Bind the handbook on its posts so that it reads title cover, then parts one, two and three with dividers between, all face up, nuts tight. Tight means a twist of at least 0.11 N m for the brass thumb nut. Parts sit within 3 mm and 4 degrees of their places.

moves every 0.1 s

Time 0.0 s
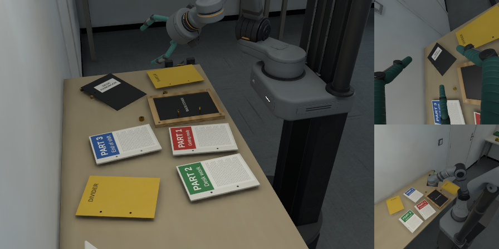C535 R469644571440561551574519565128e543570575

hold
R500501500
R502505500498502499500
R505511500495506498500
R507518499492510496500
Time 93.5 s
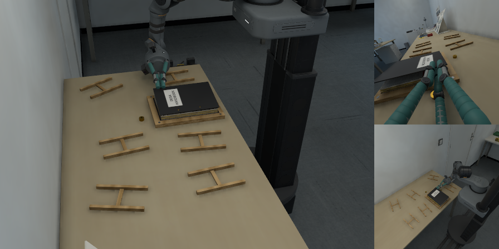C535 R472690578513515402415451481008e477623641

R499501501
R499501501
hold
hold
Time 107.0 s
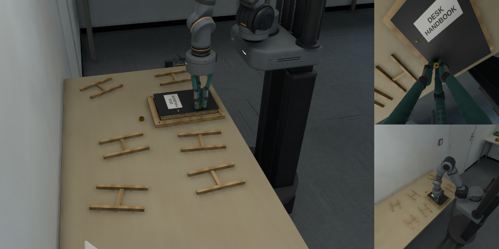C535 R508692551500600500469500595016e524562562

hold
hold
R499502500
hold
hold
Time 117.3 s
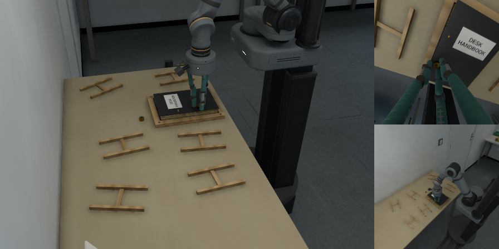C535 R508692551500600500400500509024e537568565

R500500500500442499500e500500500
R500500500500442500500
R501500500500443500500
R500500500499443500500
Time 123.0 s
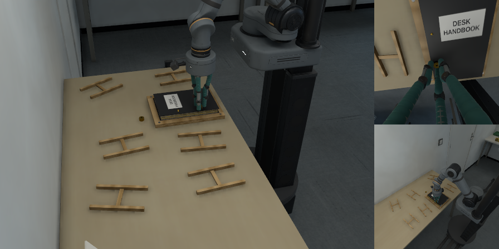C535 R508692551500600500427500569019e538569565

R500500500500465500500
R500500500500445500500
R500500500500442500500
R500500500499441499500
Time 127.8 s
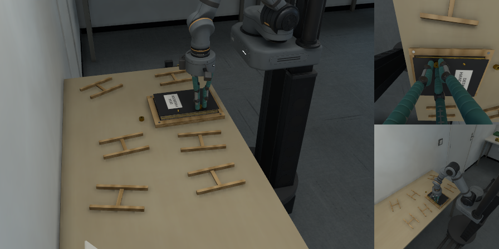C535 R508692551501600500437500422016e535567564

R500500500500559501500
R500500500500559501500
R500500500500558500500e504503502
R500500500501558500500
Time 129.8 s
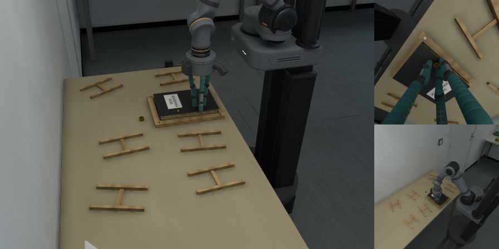C535 R508692551501600500528500404024e534567564

R500500500500441500500
R500500500500442500500
R500500500500441500500
R500500500500442499500e497499499
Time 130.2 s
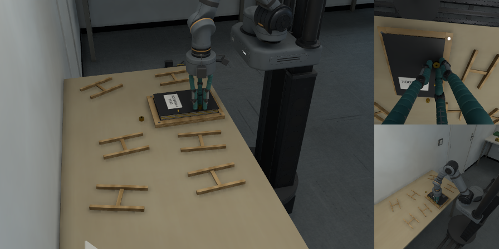C535 R508692551500600500592500461024e532566563

R499500500500442499500
R500500500500441500500
R500500500499442500500
R500500500500442499500
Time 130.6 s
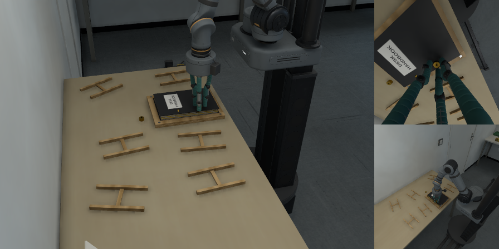C535 R508692551500600500588500548024e530565563

R500500500500442499500e498498500
R500500500500442500500
R501500500499442500500
R500500500500441500500
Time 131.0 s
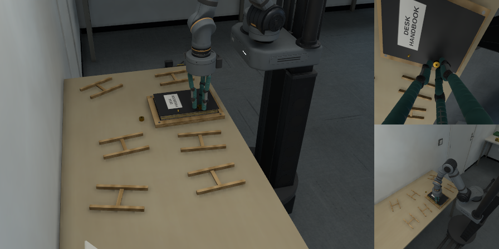C535 R508692551500600500518500598024e529564563

R499501501500445500489
R500500500500465499500
R501500500500488499500
hold
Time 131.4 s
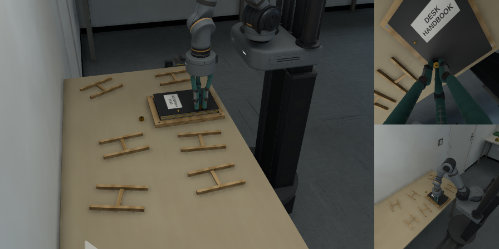C535 R508692551500600500475500597017e527563562

hold
hold
R500500500500501500495
hold
hold
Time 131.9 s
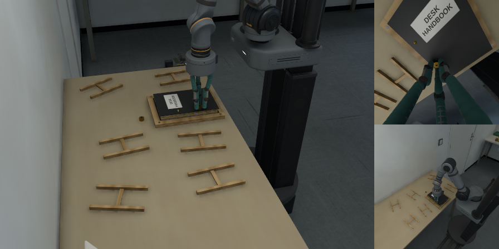C535 R508692551500600500476500597016e527563562

R500500500500523500490
R500500500500547500500
R500500500500554500500e507504501
R500500500500554500500
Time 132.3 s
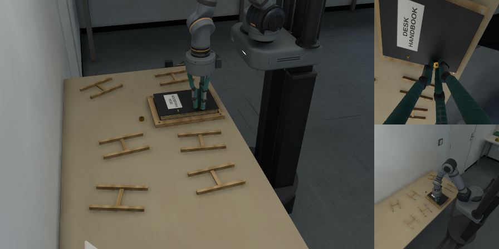C535 R508692551501600500541500591016e528564563

R500500500501555501500
R500500500501555500500
R500500500500555500500
R500500500500556500500
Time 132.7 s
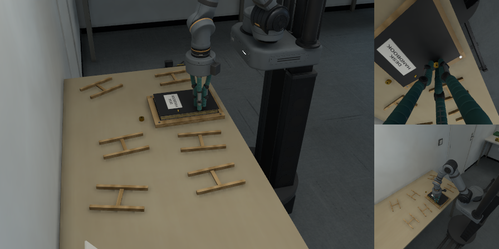C535 R508692551500600500595499530016e530565563

R500500500500555500500
R500500500500555500500e506503502
R500500500500555500500
R500500500501552501500
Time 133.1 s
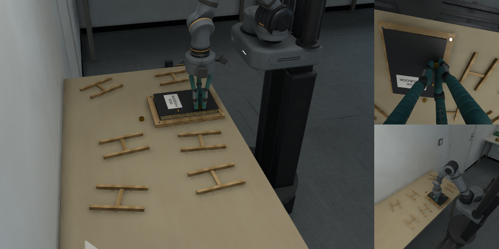C535 R508692551501600500586500450016e532566563

R500500500501537500500
R500500500500521500500
R500500500500493500500
hold
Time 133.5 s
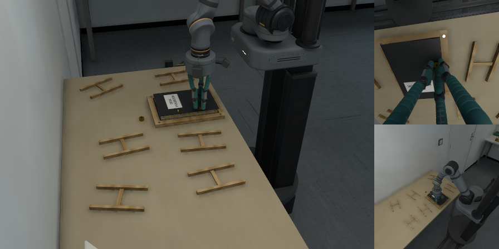C535 R508692551500600501578500438016e533566563

hold
hold
hold
R500500500500500500510
R500500500500500500509
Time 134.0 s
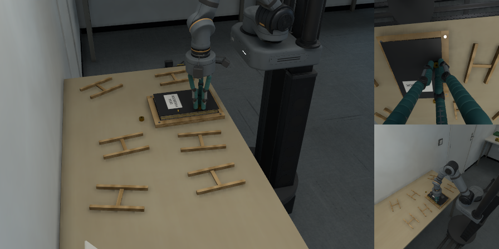C535 R508692550500600501579500438018e533566563

hold
hold
R500499500500500500509
R500496500
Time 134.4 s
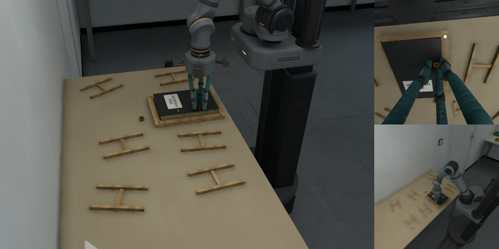C535 R508692551500600501579500438026e533566563

R500490500500500500515
R500483500
R501482500
R500490500
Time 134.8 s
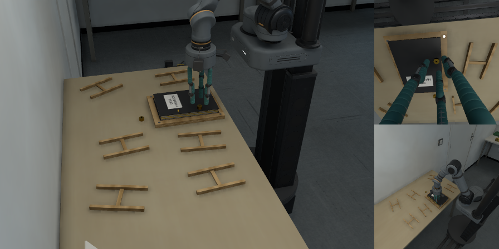C535 R508685550500600501579500438040e537562565

hold
hold
hold
R486496499500501500500
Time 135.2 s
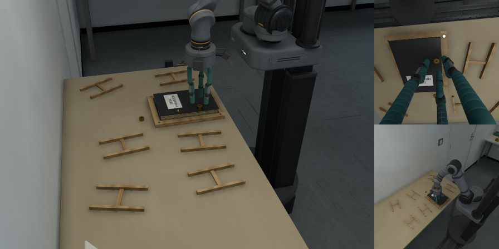C535 R508685550500600501579500438040e537562565

R471492497500502500500
R459492495500503500500
R453494494500504500500
R452496494499504500500
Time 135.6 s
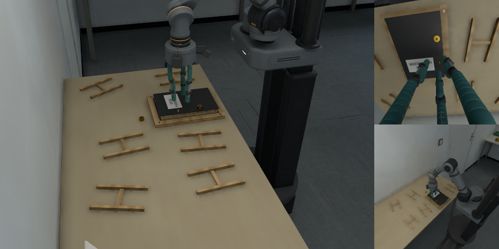C535 R489682548501600501575500434040e527564565

R451499494499504501500
R451503495499504501500
R452507495499503501500
R455513495499503501500
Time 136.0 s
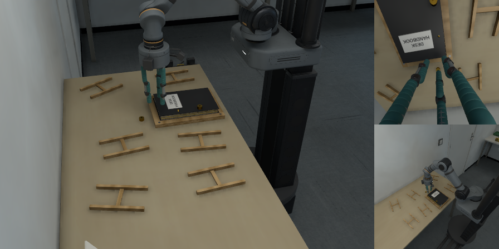C535 R468684546501600501572500430040e512571564

R460517495499503501500e470525497
R470519496499502501500e477524497
R479518497499502501500
R489511498
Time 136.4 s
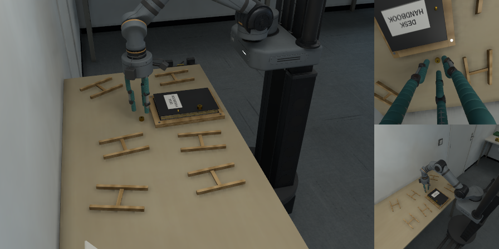C535 R456692544501600500569500428040e500582563

hold
hold
hold
hold
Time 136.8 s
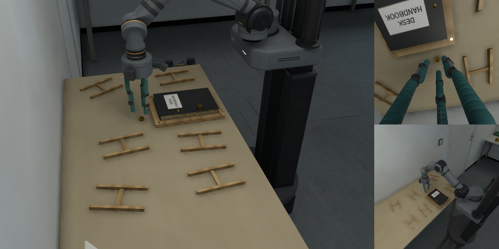C535 R456692544500600500569500428040e499582563

hold
hold
R500508499501500500494
R499517498
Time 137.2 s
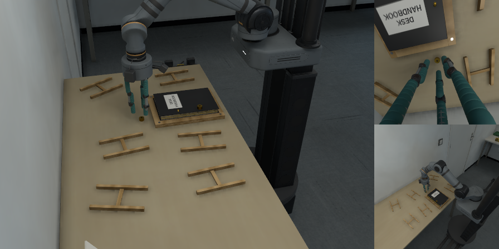C535 R456694544500600501569500428036e499583562

R499518498
R499514499
R500511500
R500510500
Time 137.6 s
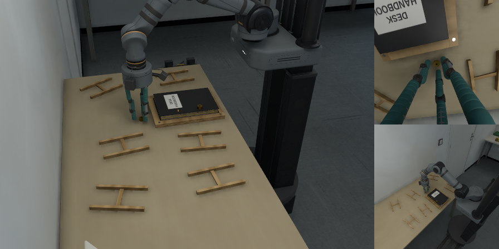C535 R455700544500600501569500428034e497588561

R500506500
hold
hold
R500500500500499501495
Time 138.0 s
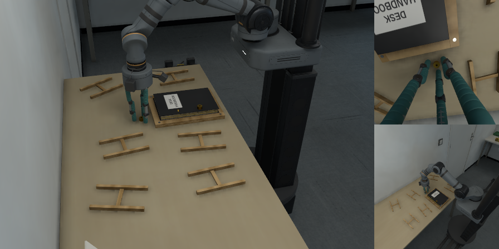C535 R455701544500600501569500428034e496588561

hold
R500500500500500500500
hold
hold
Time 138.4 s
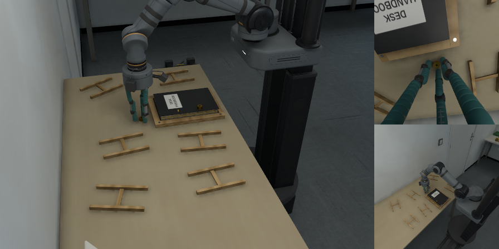C535 R455701544500600501570501428029e496588561

R500500500500500500478
hold
hold
hold
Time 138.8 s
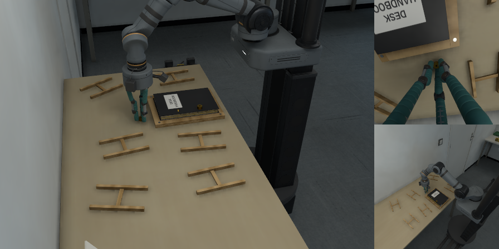C535 R455701544500600501570501428017e496588561

hold
hold
hold
hold
R506487500500493500500
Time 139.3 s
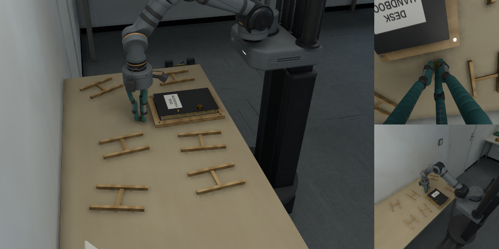C535 R455701544500600501570501428016e496588561

R512475500500483500500
R518470500500466499500
R522471501500451499500
R527476501501444499500
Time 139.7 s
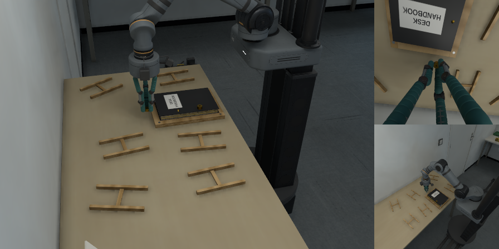C535 R462689544499600500595501470016e504577563

R532482500501442499500
R536490500501442499500e523483500
R537498500501443498500e522487499
R537503500501442499500
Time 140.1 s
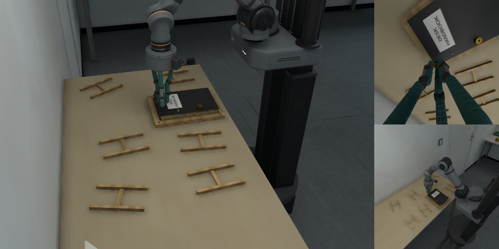C535 R478684544499600500584501554016e515568563

R535505500501442499500
R529507501501443499500
R521508501500447499500
R511506500500467499500
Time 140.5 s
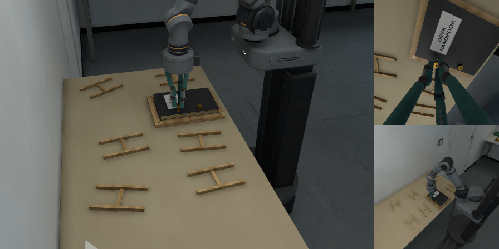C535 R490687544499600500514500599016e519565562

R503502500500489499500
hold
R500500500
hold
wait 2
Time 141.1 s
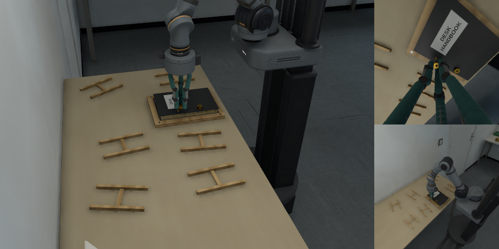C535 R491688544500600500504500600016e519565562

R497502502
R494503504
R493504505
R495504503
